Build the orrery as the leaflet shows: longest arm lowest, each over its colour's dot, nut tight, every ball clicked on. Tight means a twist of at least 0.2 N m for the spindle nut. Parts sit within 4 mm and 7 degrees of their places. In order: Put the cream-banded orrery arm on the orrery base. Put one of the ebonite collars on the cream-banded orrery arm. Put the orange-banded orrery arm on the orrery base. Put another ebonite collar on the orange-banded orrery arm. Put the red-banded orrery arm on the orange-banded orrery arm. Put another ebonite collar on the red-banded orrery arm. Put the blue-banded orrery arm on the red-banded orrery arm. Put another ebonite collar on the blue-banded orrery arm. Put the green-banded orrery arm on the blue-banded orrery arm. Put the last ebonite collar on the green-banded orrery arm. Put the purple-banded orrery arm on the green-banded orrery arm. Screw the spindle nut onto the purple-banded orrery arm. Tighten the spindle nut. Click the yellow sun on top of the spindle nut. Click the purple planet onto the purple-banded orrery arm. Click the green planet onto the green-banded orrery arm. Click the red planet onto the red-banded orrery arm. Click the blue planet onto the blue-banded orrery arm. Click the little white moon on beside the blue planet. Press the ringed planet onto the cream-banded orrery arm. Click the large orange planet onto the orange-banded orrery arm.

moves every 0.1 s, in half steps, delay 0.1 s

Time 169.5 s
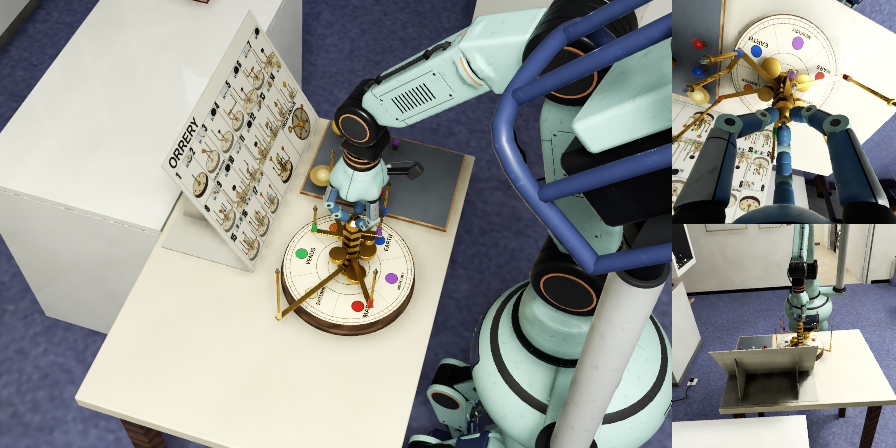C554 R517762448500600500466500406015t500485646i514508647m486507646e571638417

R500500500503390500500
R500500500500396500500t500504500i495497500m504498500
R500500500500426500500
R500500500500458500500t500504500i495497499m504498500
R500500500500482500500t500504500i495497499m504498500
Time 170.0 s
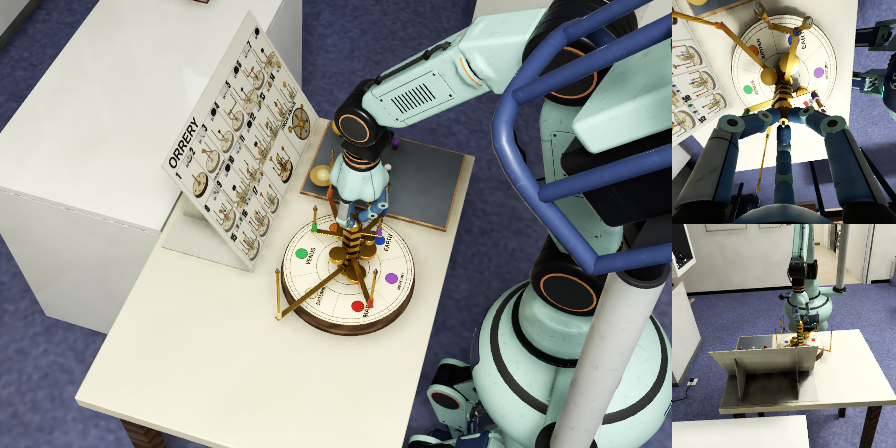C554 R517762448500600500554500416009t500487646i511506647m489506646e571638417

R500500500500494500500t500502499i497498498m502499499
Rt500506497i491495495m508495495
Rt500511493i485492490m514492490
R500500500500502500500t500513493i484491490m516491490
R500498500500512500500
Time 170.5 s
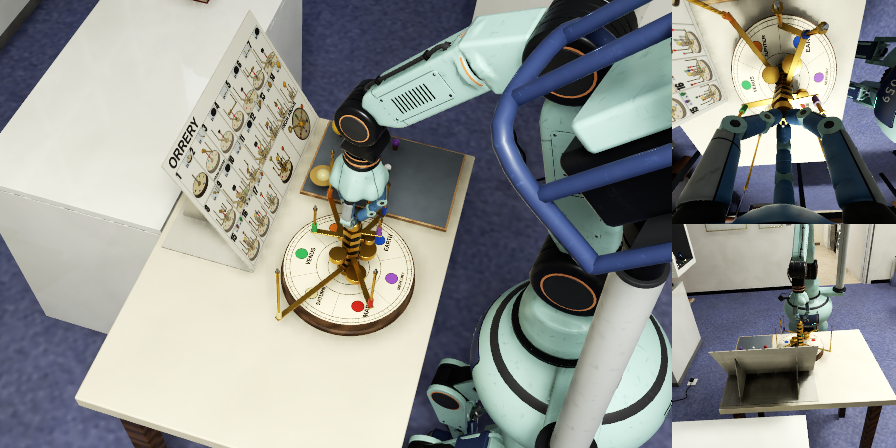C554 R517762448500600500561500420005t500489646i508505646m491505646e571638417

R500498500500528500500t500511494i485491490
R500498500500560500500
R500498500500592500500
R500498500500606500500
R500498500500610500500i483494491m513489491
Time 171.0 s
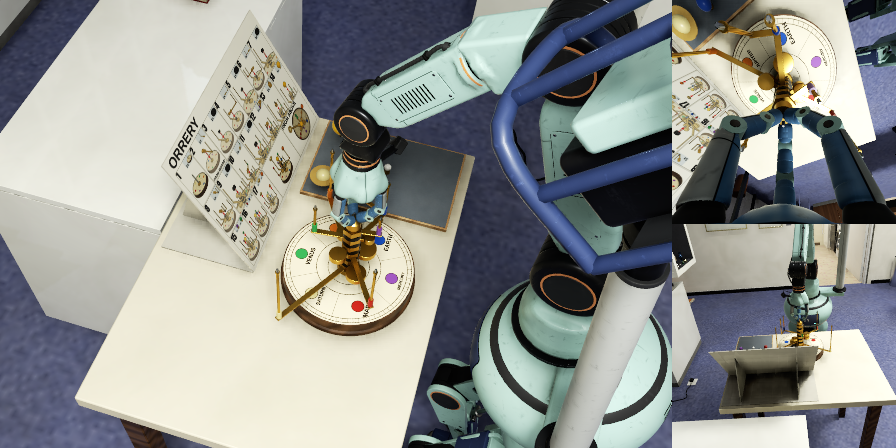C554 R517762448500600501511501401004t500489646i509503646m492507646e571638417

R500498500498610501500
R500500500498610501500
R500500500500610500500i483495490m512488490
R500500500500610500500
R501498502500610500500
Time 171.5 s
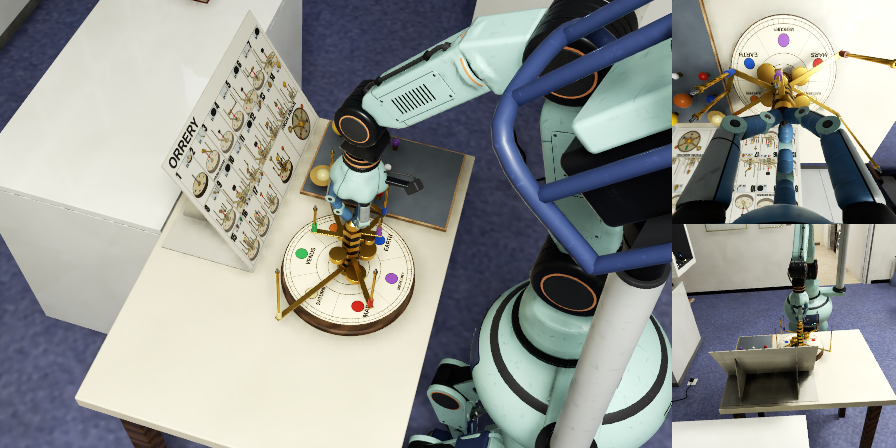C554 R517762448500600501421500439004t500489646i509502646m492507646e571638417

R501498502500608500500i483497491m512486490
R501498502498610501500
R501498502498610501500
R501498502500612500500
R501498502499610498500
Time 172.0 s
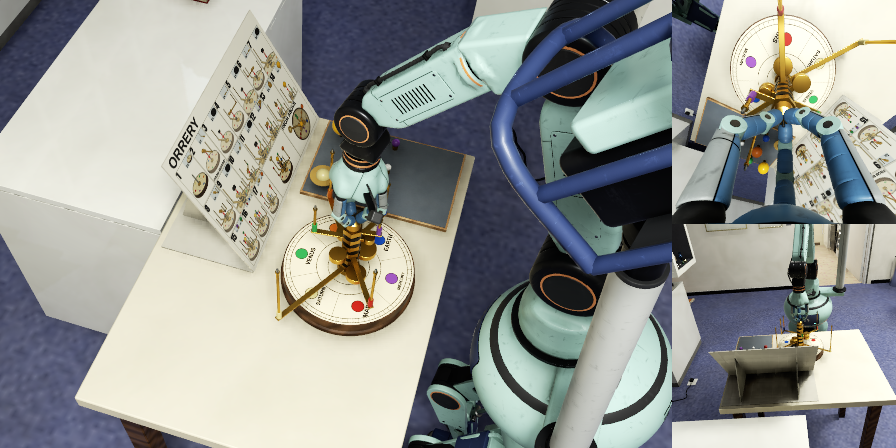C554 R517762448499600500407499536004t500490646i509503646m491507646e571638417

R503498500500610500500i483496490m512485490
R503498500500610500500
R503498500498610501500
R503498500498610501500
R503498500500610500500i483497490m512484489
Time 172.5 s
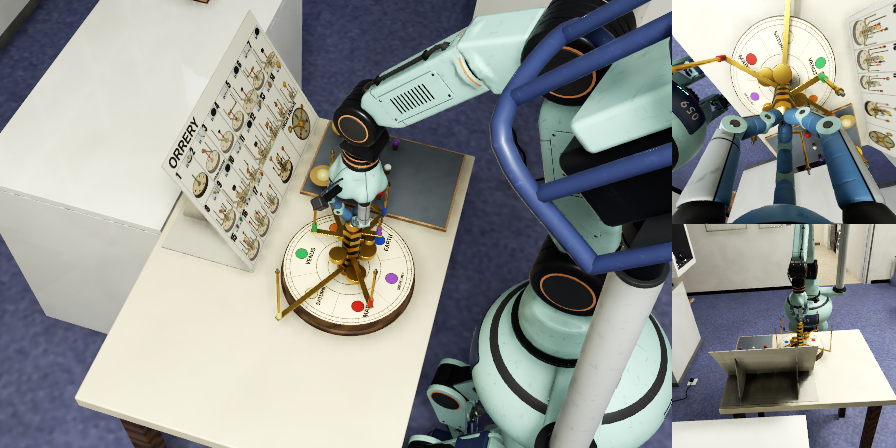C554 R516762448499600500483500599004t500489646i508504646m491506646e571638417

R504498499499608498500
R503498498499610498500
R503498498500610500500
R503498498500610500500
R502498496500610500500i486493491m513487490
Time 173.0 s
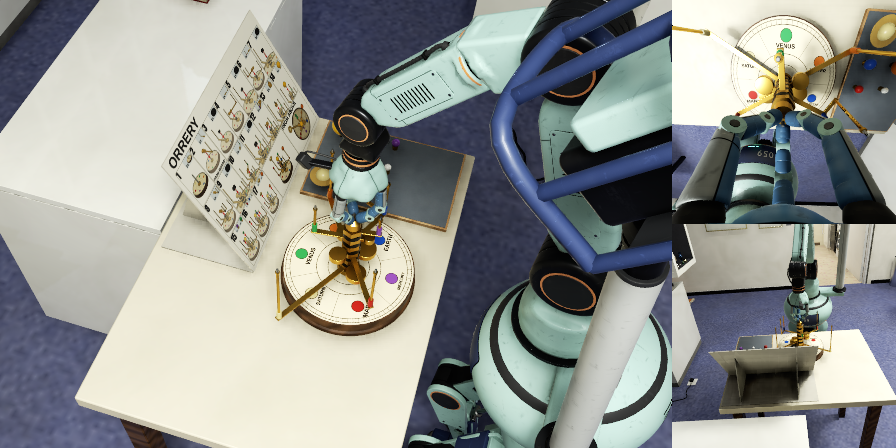C554 R517762448500600501575500566004t500489646i506507646m490504646e571638417

R500498497500610500500t500512493i489490492m513491491
R498498501500602500500t500509495i495493497m509499496
R501500504500570500500t500503499i507501503m500503501
R502502503500532500500t500495500i514505505m493508503
R501504502500506500500t500495500i516503505m494510503
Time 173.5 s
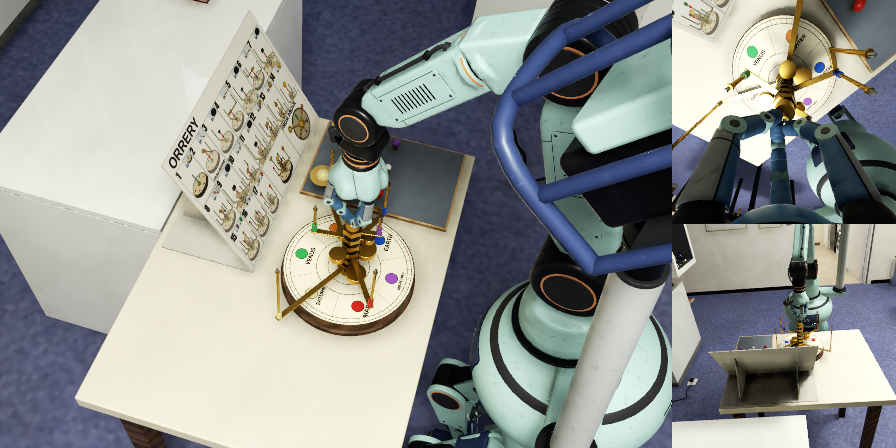C554 R517762448500600501599500489003t500489646i496508641m491496643e571638416

R501504502500486500500m496509503
R500502500500446500500t500499501
R500500500500410500500i504499501m499502501
R500500500500394500500m499502500
R500500500500392500500i502498501m500502501
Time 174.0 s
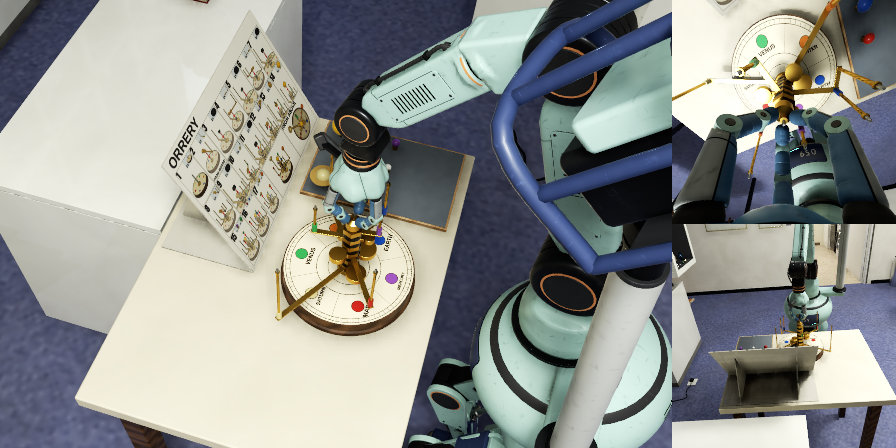C554 R517762448500600500594500534014t500485647i512509646m486506646e571638417

R500500500500390500500t500499500i502499501
R500500500500390500500
R500500500500390500500m500501500
R500500500500390500500
R500500500500390500500
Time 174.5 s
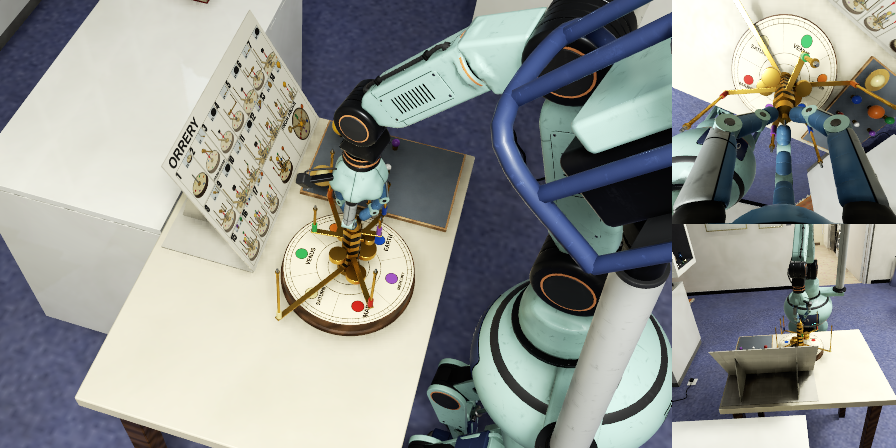C554 R517762448500600500520500598016t500484647i514508646m486508647e571638417

R500500500500390500500
R500500500500390500500
R500500500500392500500
R500500500501392502500
R500500500501392502500
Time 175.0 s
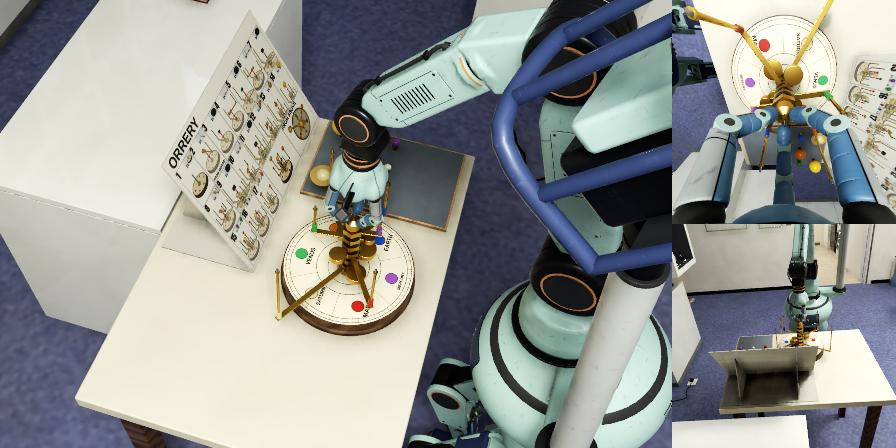C554 R517762448500600500426500568016t500484647i514508646m486508647e571638417

R500500500502390499500
R500500500502390499500
R500500500500390500500
R500500500500390500500
R500500500502390499500
